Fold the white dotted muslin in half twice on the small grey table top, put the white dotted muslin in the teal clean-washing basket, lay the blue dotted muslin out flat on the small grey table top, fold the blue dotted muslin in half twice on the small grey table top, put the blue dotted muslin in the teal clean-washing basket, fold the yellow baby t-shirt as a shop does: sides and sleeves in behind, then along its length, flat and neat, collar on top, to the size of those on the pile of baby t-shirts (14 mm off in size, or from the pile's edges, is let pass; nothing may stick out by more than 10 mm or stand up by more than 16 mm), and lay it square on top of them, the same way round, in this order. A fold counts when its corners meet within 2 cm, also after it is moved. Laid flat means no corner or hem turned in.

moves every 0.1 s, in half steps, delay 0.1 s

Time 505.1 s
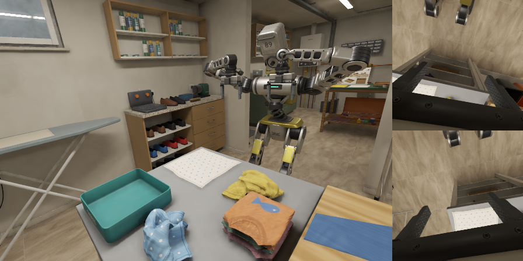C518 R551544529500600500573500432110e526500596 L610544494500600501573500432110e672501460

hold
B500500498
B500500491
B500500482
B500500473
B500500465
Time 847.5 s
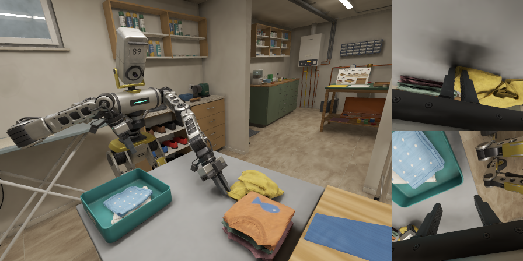C518 R428574424521597515441500581062e350542400 L524613396545580460571496570012e480551486

L506504506
L504504506502500500497
L504504506
L504504506500498502503
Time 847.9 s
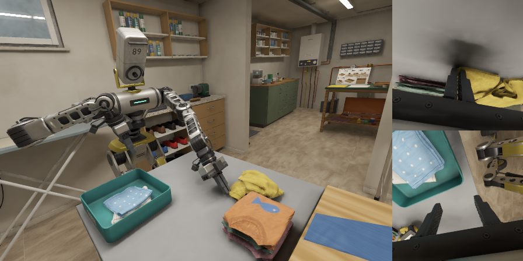C518 R428574424521597515441500581062e350542400 L525613397545580460571495570004e482551487

L502504504
hold
L500504502502500500500
L500504502502500500495
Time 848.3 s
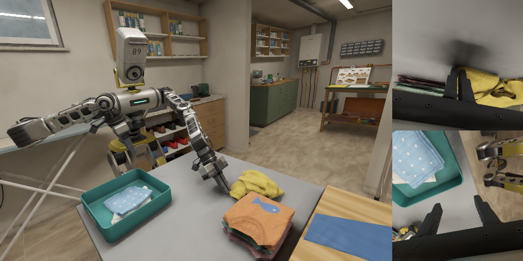C518 R428574424521597515441500581062e350542400 L525613397545580460571496571005e483551487

hold
hold
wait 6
L498490506500502502500
L495472512
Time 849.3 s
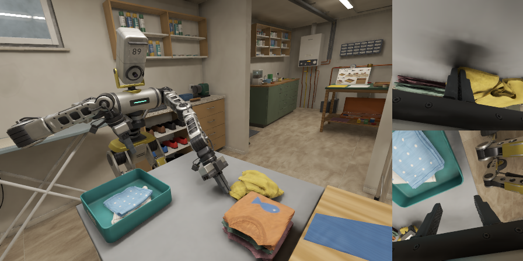C518 R428574424521597515441500581062e350542400 L525613397545580460571495571003e485550488

R500500500 L495452520502504502500
L491440524502508502500
L489432528502510500500
L489430530504510498500
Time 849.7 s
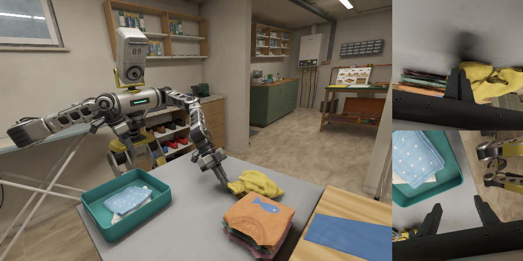C518 R428574424521597515441500581062e350542400 L523602402543580459574495567003e498540496

Re498500500 L491430530506510498500e533446533
L491430530508510498500e527448531
L493432532510510496500e521450529
L495432534512512493500e517452527
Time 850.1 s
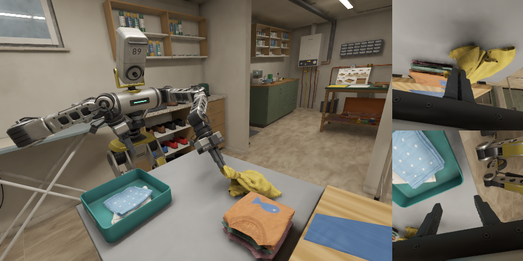C518 R428574424521597515441500581062e350542400 L521585409541581459579490560003e505529503

L496432536514514491500e515454527
L496432536514514491500e511454526
L495432534514514491500
L495432534514514491500
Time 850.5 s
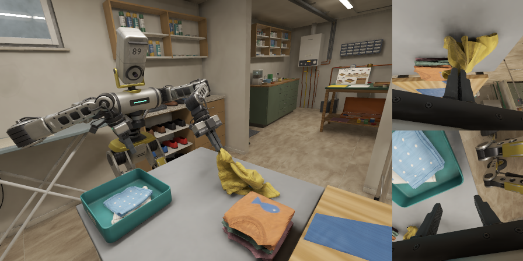C518 R428574424521597515441500581062e350542400 L521572416543582463583481552003e507519508

L496432536512514489500
L496434538512514489500
L496432536512514489500
L496432536512514489500e499456530
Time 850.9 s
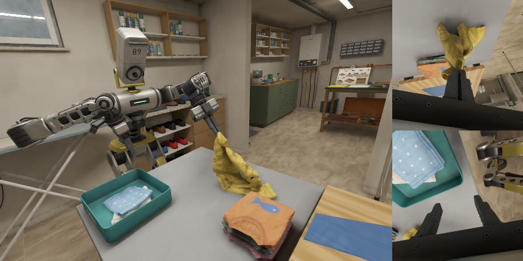C518 R428574424521597515441500581062e350542400 L520557424545582465586470541003e509511515

L496432536509514488500
L494432538509516488500
L494434538509518486500
L494434538507520484500
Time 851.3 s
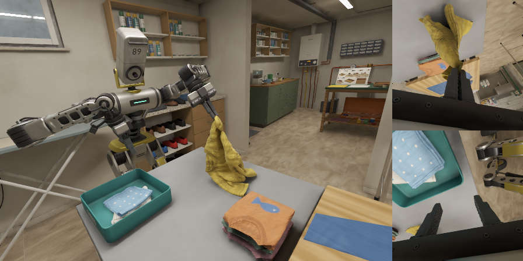C518 R428574424521597515441500581062e350542400 L518543432548580465587460528003e509503522

L494434538507520482500
L494432538509522482500e496466540
L494432538509522482500e494466542
L494434538507524480500
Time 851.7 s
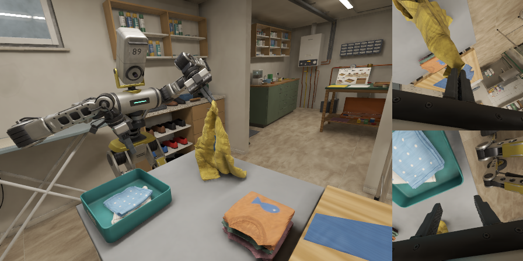C518 R428574424521597515441500581062e350542400 L517528440553576461584447511003e509496531

L494434538507524480500
L494434540507524480500
L494434540507524480500
L494434540507526478500
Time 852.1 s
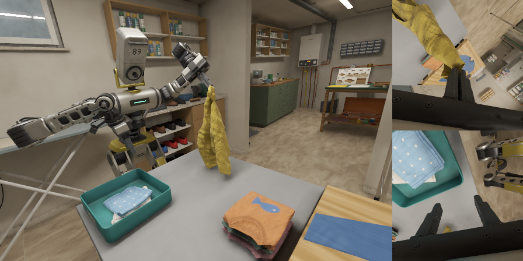C518 R428574424521597515441500581062e350542400 L516514449556569455576435494003e508492541

L494436538507524478500e494484546
L493442534505522480500e494486542
L495452528505520484500e495492534
L497464522503514488500
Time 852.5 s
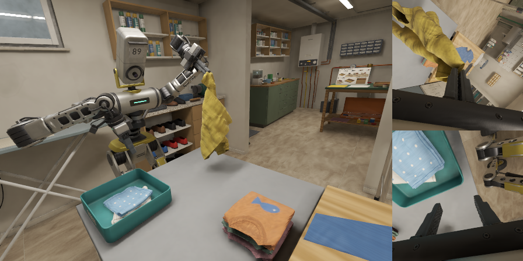C518 R428574424521597515441500581062e350542400 L514501457558562448562425479003e507490550

L499480512502508494500
hold
hold
hold
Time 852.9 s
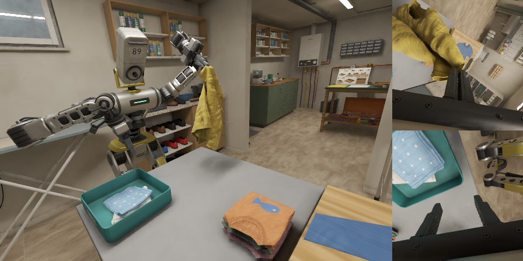C518 R428574424521597515441500581062e350542400 L514497459557561445558422475003e507490552

hold
hold
hold
hold
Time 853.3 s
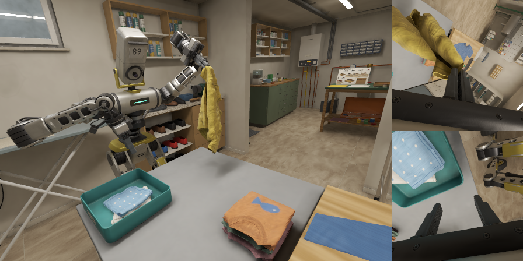C518 R428574424521597515441500581062e350542400 L514497459558561445558423475003e507490552

hold
hold
hold
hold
